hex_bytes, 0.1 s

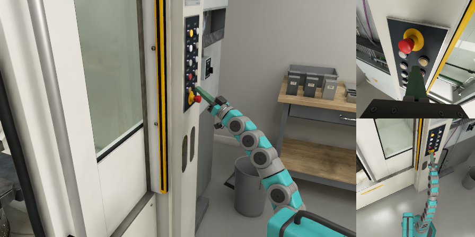R 86 361 1086, -64 -40 66, -71 0 -70, 0. Camera 1629, 0 41 91, 100 0 0

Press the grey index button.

8167548288517EA7DEFB6
